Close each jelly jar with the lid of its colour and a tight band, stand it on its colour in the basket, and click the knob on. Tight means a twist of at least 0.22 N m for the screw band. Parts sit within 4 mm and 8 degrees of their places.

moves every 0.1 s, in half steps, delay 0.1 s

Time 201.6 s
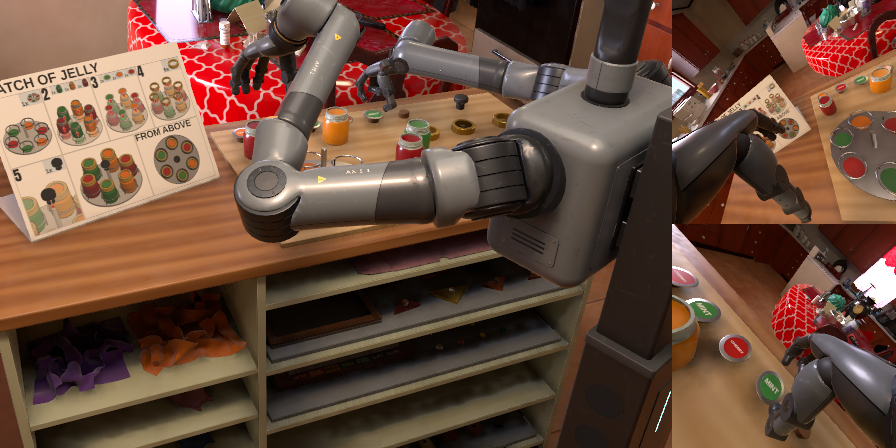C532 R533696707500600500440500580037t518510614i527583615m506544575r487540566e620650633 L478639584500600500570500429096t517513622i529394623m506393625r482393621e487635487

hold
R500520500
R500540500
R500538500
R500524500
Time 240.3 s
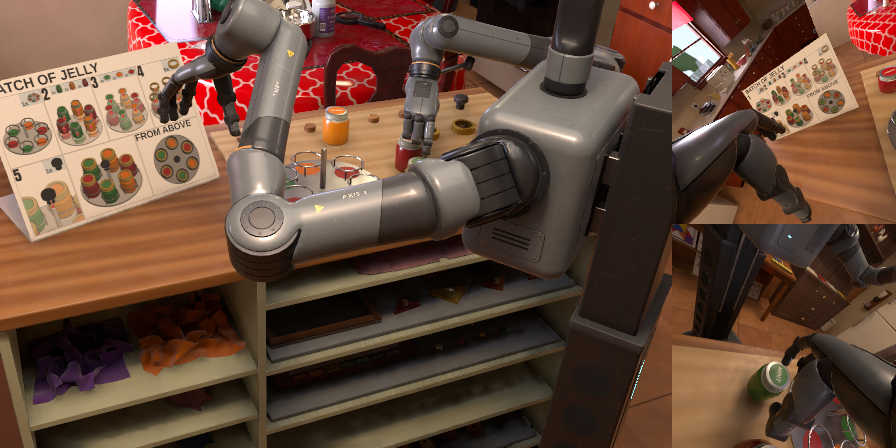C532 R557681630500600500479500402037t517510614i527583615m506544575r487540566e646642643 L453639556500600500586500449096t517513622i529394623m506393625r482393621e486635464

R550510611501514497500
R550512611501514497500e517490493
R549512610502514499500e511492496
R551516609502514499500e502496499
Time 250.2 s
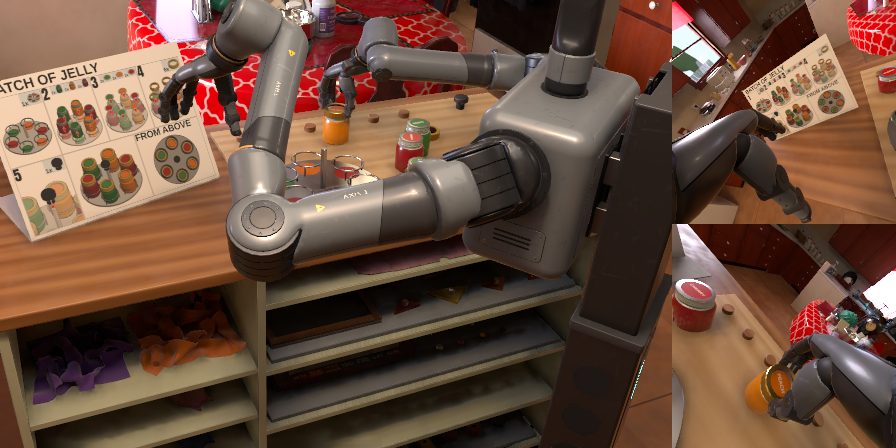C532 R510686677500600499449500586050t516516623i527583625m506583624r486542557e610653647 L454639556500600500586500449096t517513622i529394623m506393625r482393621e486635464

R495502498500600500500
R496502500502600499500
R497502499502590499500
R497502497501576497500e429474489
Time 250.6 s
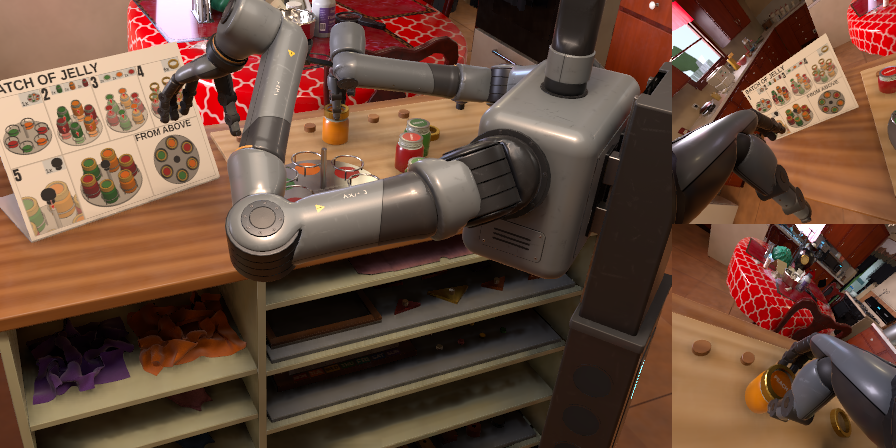C532 R509686677499600499513501599050t516516624i527583625m506582624r486542557e595656644 L453639556500600500586500449096t517513622i529394623m506393625r482393621e486634464

R495504498501570497500e446414517
R498504501502580499500e444374522
R502504506500594500500e429382500
R502504510500602500500e419406474
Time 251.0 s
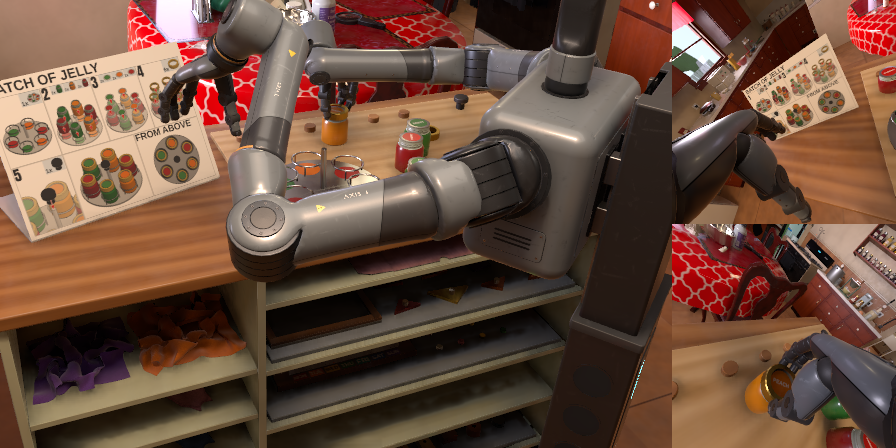C532 R508686676499600500571501570050t516516623i527583625m506582624r486542557e577635644 L454638556499600500586500449096t517513622i529394623m506393625r482393621e486634464

R501502508500596500500e419440458
R503500507500562500500e446472467 L500500504
R504500505500524500500e478490487
hold
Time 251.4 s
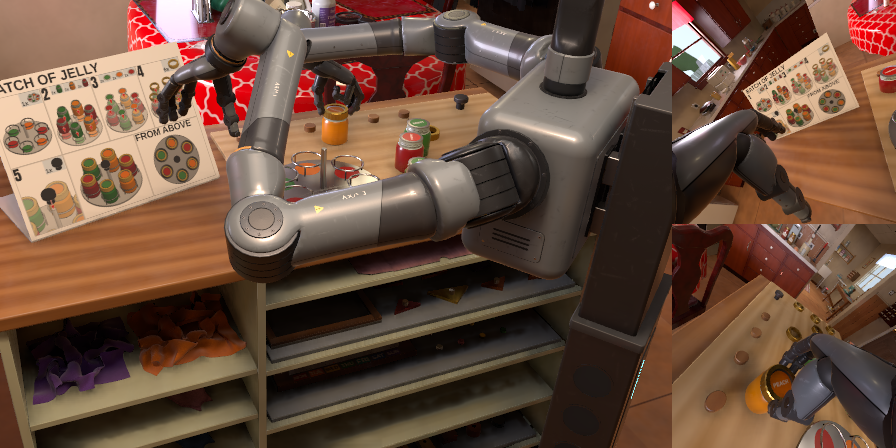C532 R508686677499600500597501523050t516516623i527583625m506582624r486542557e566627639 L453639556500600500586500449096t517513622i529394623m506393625r482393621e486634464

hold
hold
R499500498 L499500498
hold
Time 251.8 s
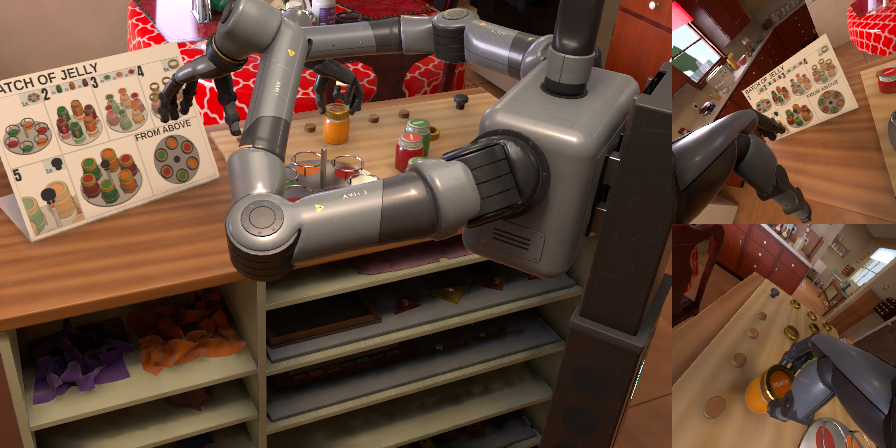C532 R508686678499600501598501520050t516516624i527583625m506582624r486542557e566627638 L453639556500600500586500449096t517513622i529394623m506393625r482393621e486635464

Lr500505501
Lr502527499
Lr505559478
Lr504558453
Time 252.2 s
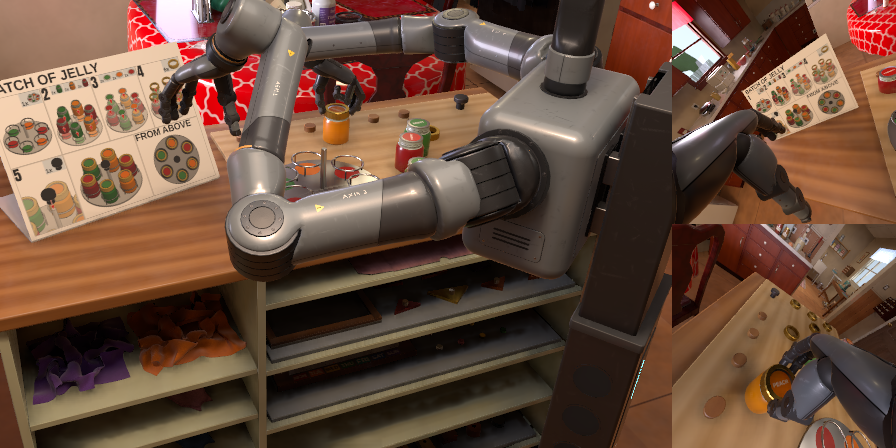C532 R508686678499600501598501520050t517516624i527583625m506582624r486542557e566626638 L453639556500600500586500449096t517513622i529394623m506393625r483402622e486635464

Lr502535450
hold
hold
Lr500500496
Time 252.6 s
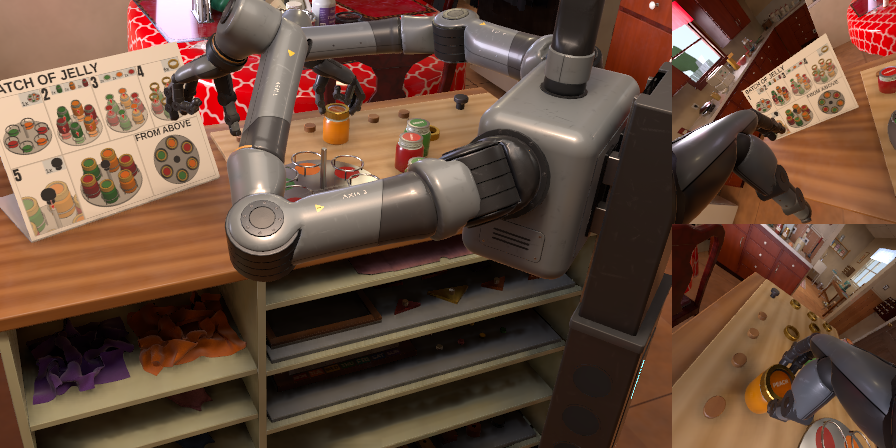C532 R508686678499600501598501520050t517516624i527583625m506582624r486542557e566626638 L453639556500600500586500449096t517513622i529394623m506393625r487460570e486635464

R498490494500490500500 Lt500496501i500504501m500504500
R496466484500464500500e527454520 Lt500494502i500503501m500503501e500498500
R496442467500438500500e546414529 L508504510509504495500t500499500i500503501m500501500
R498436445500420500500e556408528 L524514534528512483500t500499500m500502500
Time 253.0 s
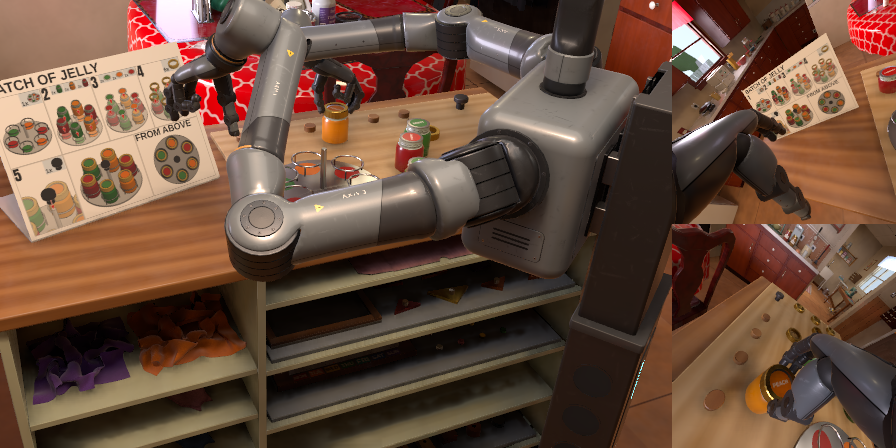C532 R507684676499600500595501532050t517516624i527583625m506582624r486542557e569623641 L453639556500600499586500449096t517510623i529397624m506396625r487460567e486634464

R500438427499410498500e563426523 L538526558544520470500
R496442418499404498500 L546536581550524463500
R493446415499402498500 L552544596551524459500
R493450415499402498500 L554546601550524457500
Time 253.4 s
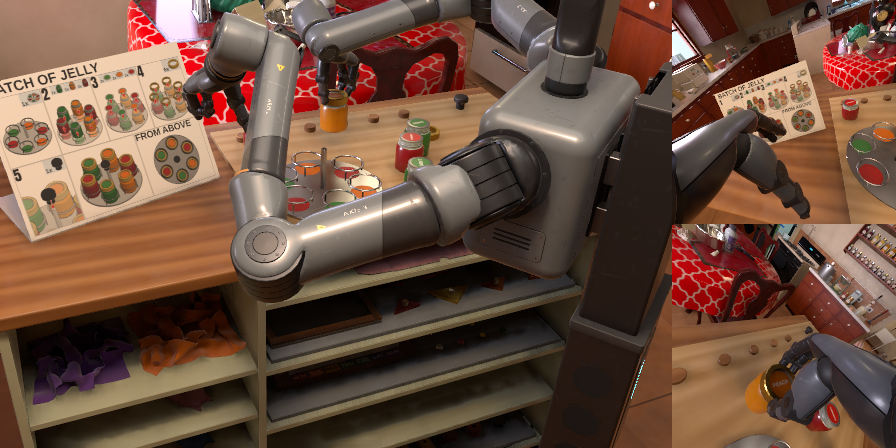C532 R507669659499600500546500589050t517516624i527583625m506582624r486542557e586604647 L463645572525592529577499436095t517509623i529398625m506397625r487460567e489650467

R493448415497402499500e559472509 L557546602549524455500
R494448412498402501500e559480507 L559546602546522452500
R493450410500402500500 L561548603542524449500
R493458415500402500500 L563548602541524450500
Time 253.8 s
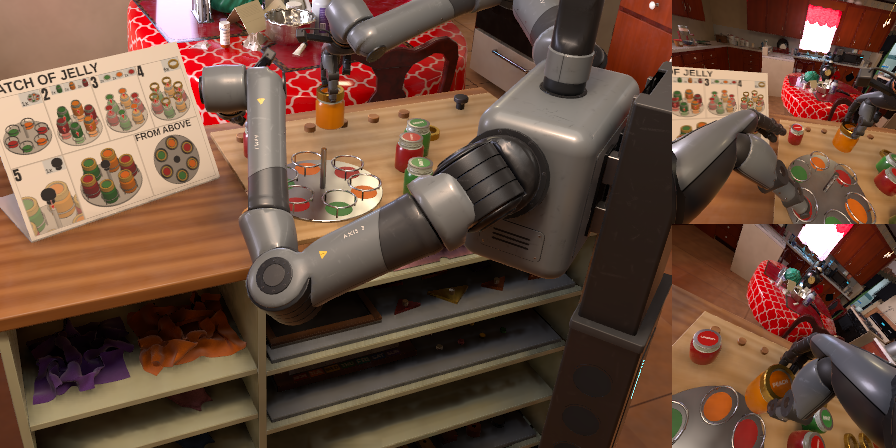C532 R505658640500600500472500596050t517516624i527583625m506582624r486542557e599600649 L476654595561563549563499423095t517509623i529398625m506398625r487460567e496667480

R492468426497402499500 L569550600536522449500
R496484441497402499500 L582546590528518457500
R497496458498402501500e554500500 L590536577520512469500
R499500481498402501500e549498498 L579524555511506483500
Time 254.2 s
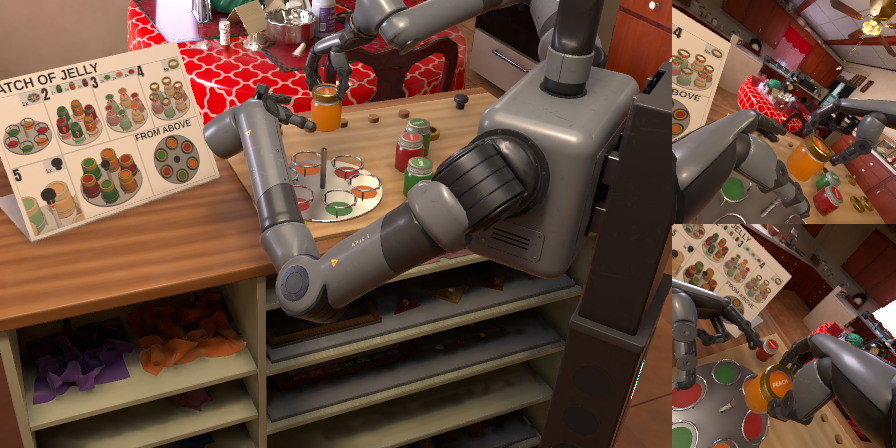C532 R504653626501600500419500559050t517516624i527583625m506582624r486542557e608600650 L491662614582529549551500414095t517509623i529398625m506398625r487460567e503676492

R500498496498404501500 L561516534
R498498501498410501500 L532508516
R497498503498414501500
R494498502497414499500
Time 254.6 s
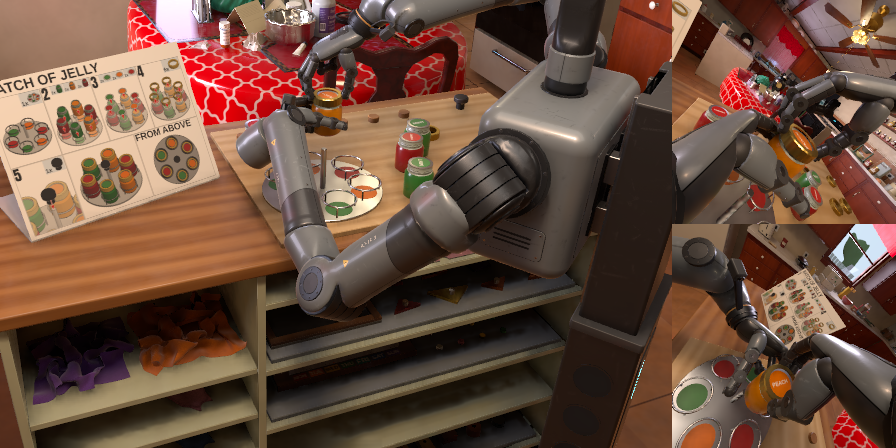C532 R505653624501600501400501491050t517516624i527583625m506582624r486542557e616600649 L504666622586520547548500412095t517509623i529398625m506398625r487460567e509680498

R496498501499414498500
R498498501499410498500
R497500499497406499500
R497500499497402497500e413524497
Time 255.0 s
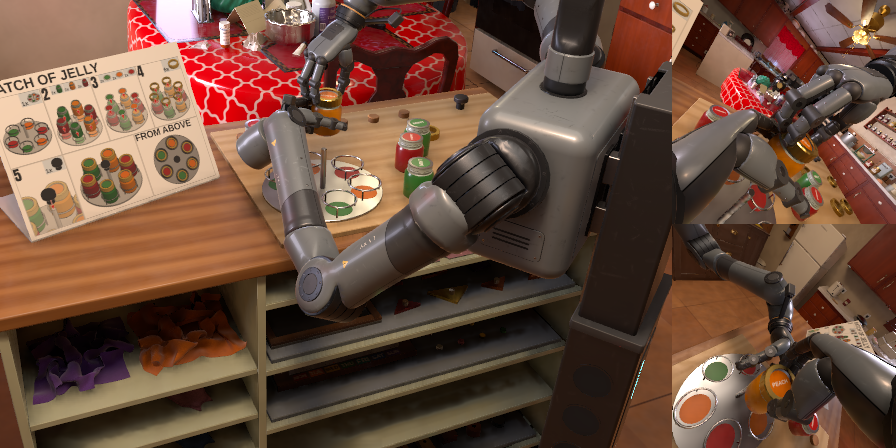C532 R504653624500600502428501431050t517516624i527583625m506582624r486542557e608603650 L504666622586520548549500413095t517509623i529398625m506398625r487460567e509680498

R499500498499402496500
R499496496499402496500
R500498496499402496500e406514474
R500498496499402498500e408502467
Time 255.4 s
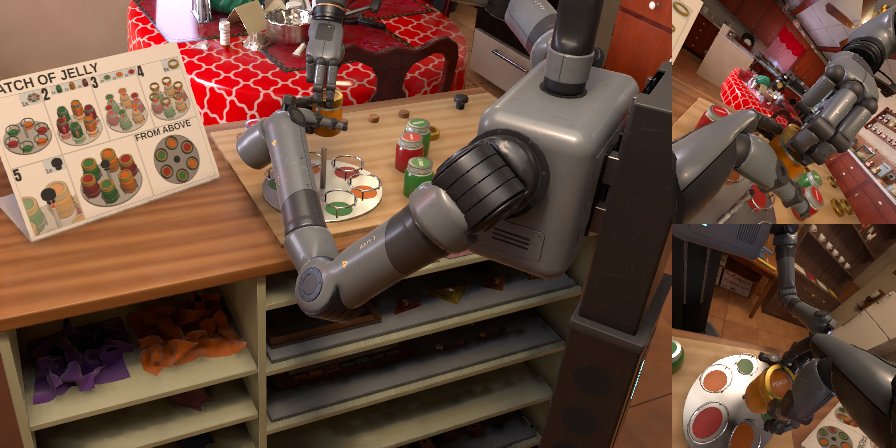C532 R504653624499600501503501400050t517516624i527583625m506582624r486542557e585608647 L504666622586520548549500413095t517509623i529398625m506398625r487460567e509680498

R500498496501402497500
R500498496500406496500e427504462
R499500496500410496500e440472457
R499498498501430497500e461446460
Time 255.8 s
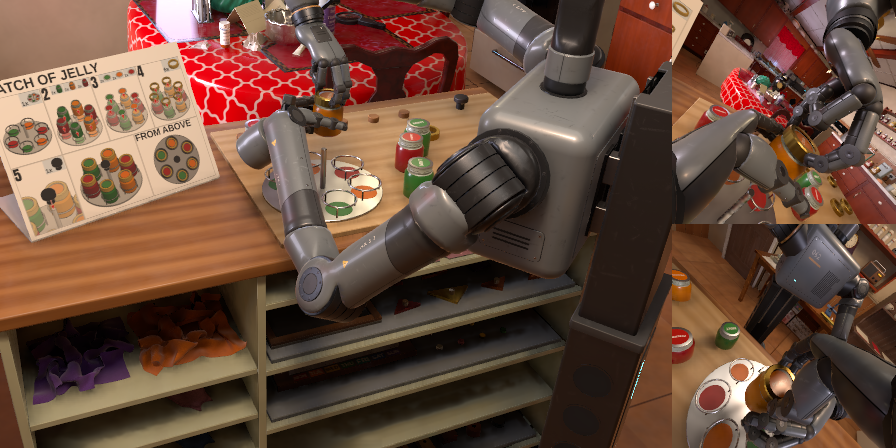C532 R504653624499600500569501428050t517516624i527583625m506582624r486542557e570607639 L504666622586520548549500413095t517509623i529398625m506398625r487460567e509680498

R502496499501466497500
hold
hold
hold
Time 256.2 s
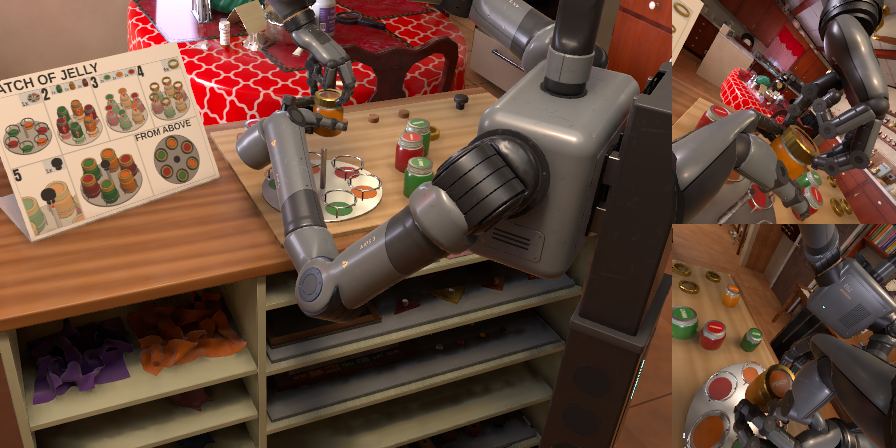C532 R504653624500600500584500446050t517516624i527583625m506582624r486542557e568602636 L504666622586520548549500413095t517509623i529398625m506398625r487460567e509680498

hold
hold
R500496496
hold
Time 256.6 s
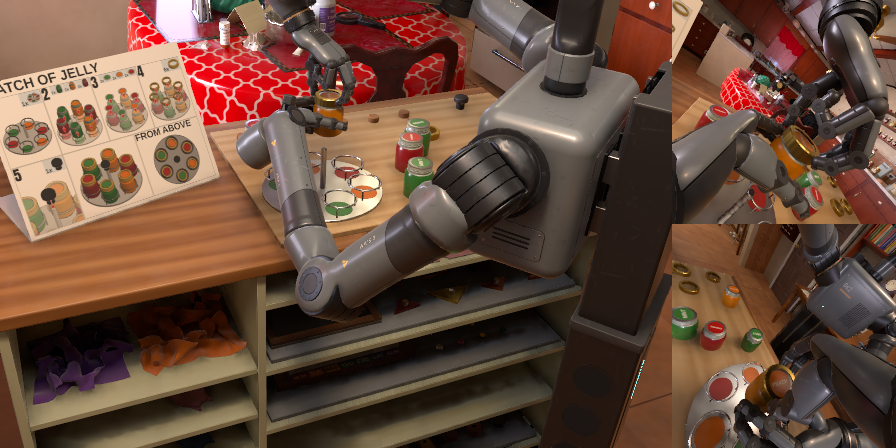C532 R504653624500600500584500445050t517516624i527583625m506582624r486542557e568602636 L504666622586520548549500413095t517509623i529398625m506398625r487460567e509680498

hold
hold
Lt500499501i500501500m500501500
L500500500500502500500t500493501i499507500m500507500
R502498499500502500500 Lt500489501i499511500m500512500
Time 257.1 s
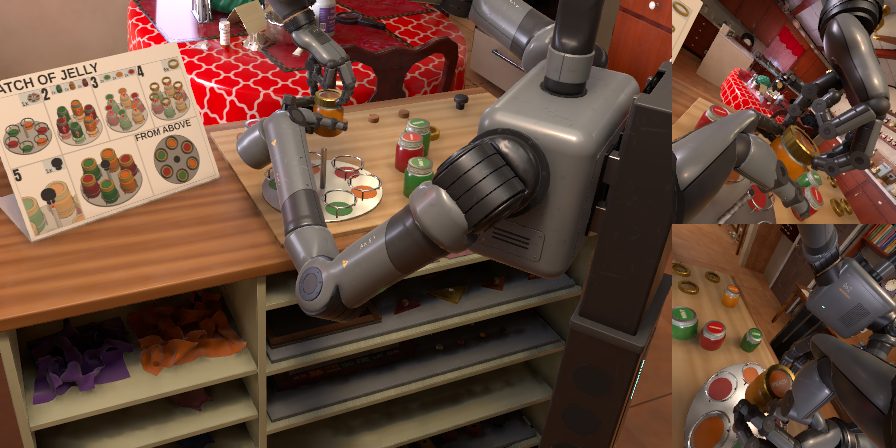C532 R504653623500600500584500445050t517516624i527583625m506582624r486542557e567602636 L504666622586520547548500413093t517508623i529399625m506398625r487460567e509680498

Li499510500m500512500
Lt500494500i499510500m500512500
R502496499500506500500 Li499510500m500512500
R502498499501540502500e520492512 Lt500497498i499510500m500512500
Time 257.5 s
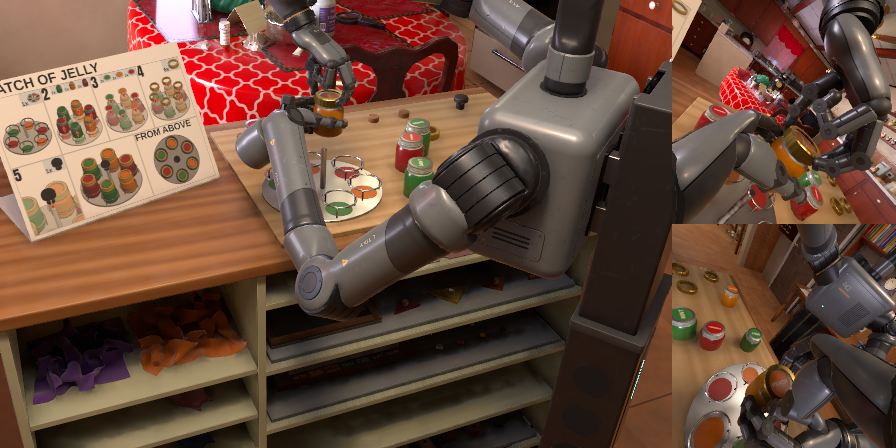C532 R504653623500600500583500444050t517516624i527583625m506582624r486542557e568602637 L503666623586520547548500412067t517496625i527413625m506413625r487460567e509679498

R501498502501578502500 Lt500492499i500496499m500498499
R503498507500596500500e559486531 Lt500490500
R505498507498600501500e573484534 Lt500489500
R503496503499600503500e583482532 Lt500499500i500504500m500505500
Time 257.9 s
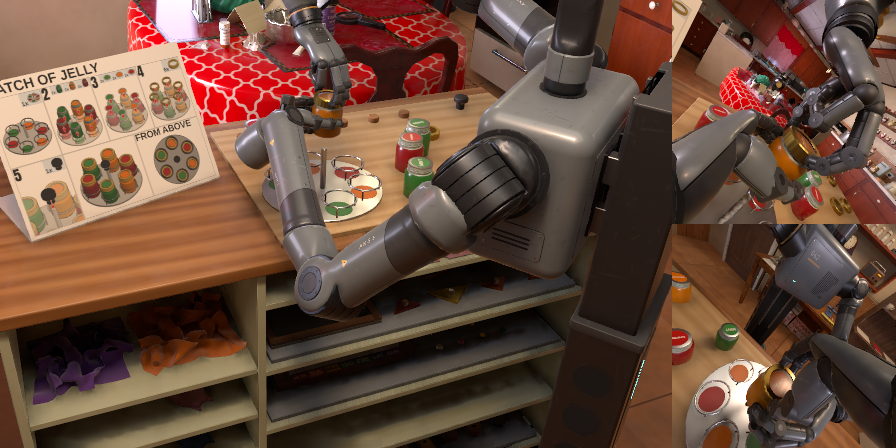C532 R504654624501600501540500408050t516516624i527583625m506582624r486542557e579600643 L503666623586520547548500412061t517489624i527411624m506412624r487460567e509680498

R504496500501598502500 L501498497t500492499i499510500m500511499r500499498
R504494499501600502500 Lt501481497i499515500m500516498r500500497
R503494501499598503500e592474511 Lt502473495i499515499m500517497r500500497
R503496501499600503500 Li499513499r500500497
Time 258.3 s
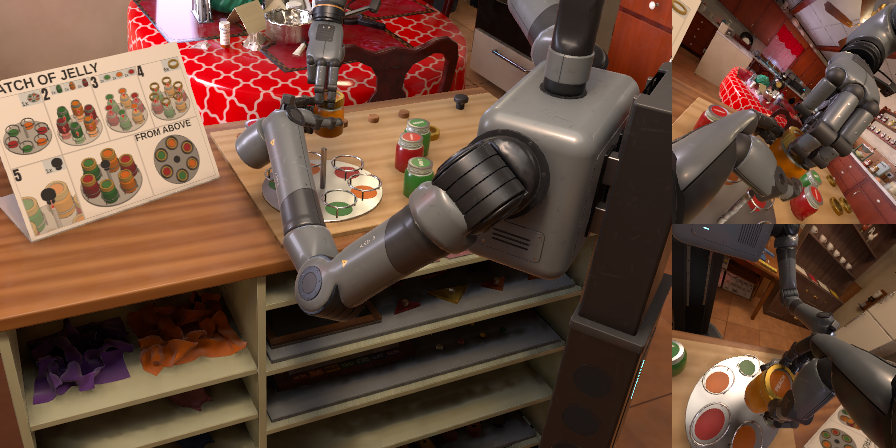C532 R505654624501600501467501406050t516516624i527583625m506582624r486542557e598595647 L504666623586520547548500412056t517487624i527415625m506415625r487460565e509680498

R503496501500598504500 Lt502472495i499515499m500518497r500500497
R502496499501590504500e567470491 Lr500500497
R501494497501584502500 Lr500500497
R501494497499580503500e537474485 Lt502472494r500500497
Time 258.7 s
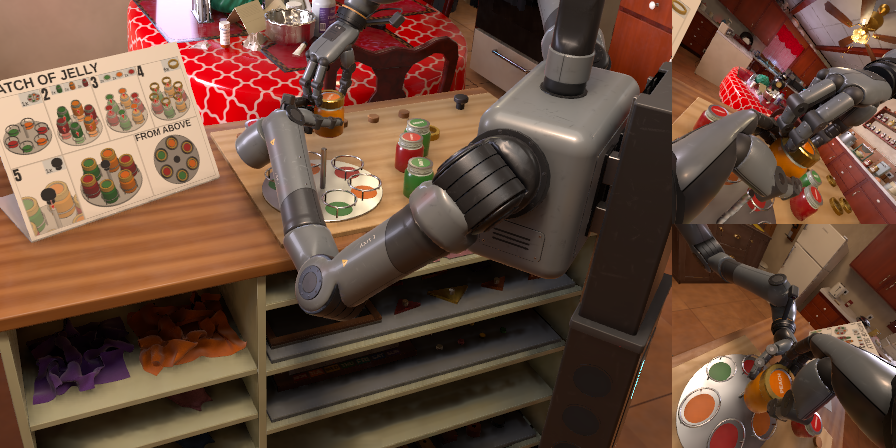C532 R505654624502600500418502443050t517516624i527583625m506582624r486542557e610591646 L504666623586520547548500412055t517487624i527415625m506415625r487460561e509679498

R500496496500576504500
R500494496501574502500 Lr500499498
R500496496501580502500
R499496496501586502500
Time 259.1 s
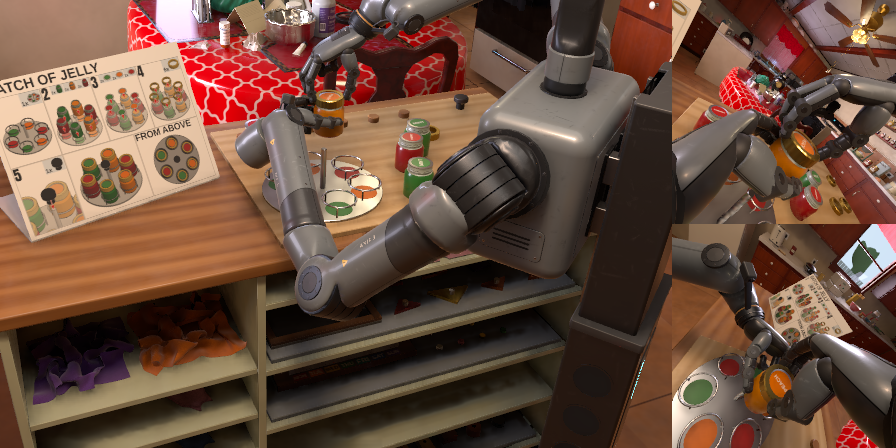C532 R506654623502600500400501498050t517516624i527583625m506582624r486542557e616587644 L504666622586520547548500412055t517487624i527416625m506415625r487459558e509680498

R496496495501592502500e458478491 Lr500499499
R496496495501596502500
R495494498501598502500e421464475
R495494498501598502500
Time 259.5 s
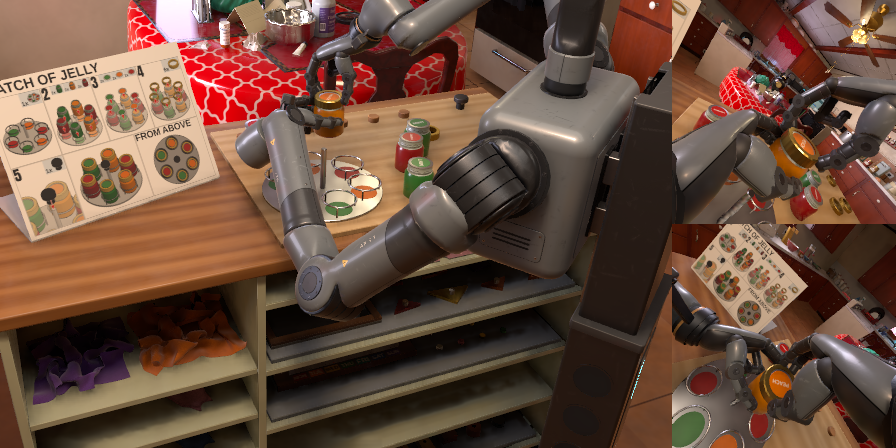C532 R506654623500600499427501569050t516516624i527583625m506582624r486542557e603581641 L503666622586520547548500412055t517487624i527416625m506416625r487458557e509680498

R497494497500590500500
R497496499502580499500e423478463
R497496499502568499500
R497496499500554500500
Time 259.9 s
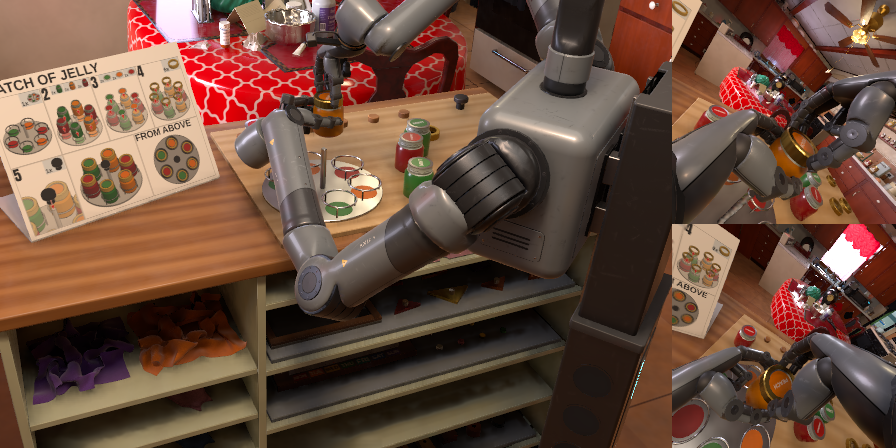C532 R505654622499600500484500599050t516516624i527583625m506582624r486542557e587577634 L503666622586520547548500412055t518487624i527416625m506415625r487458557e509679498

R499496498500534500500
Rt506529493m500487498
hold
hold
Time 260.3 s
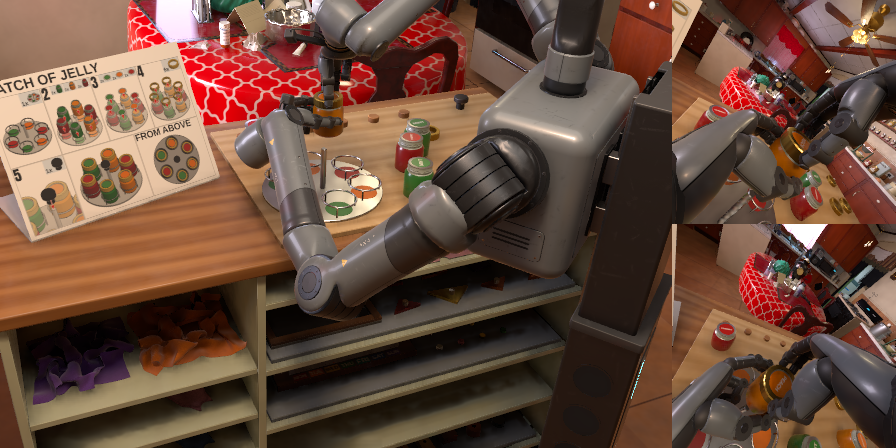C532 R505654622499600500504500600050t517516624i527583625m506582625r486542557e583577632 L503666622586520547548500412055t518487624i527416625m506415625r487458557e509679498

R498496501499536498500e471496481
R496496500500566500500
R495496498500548500500
hold
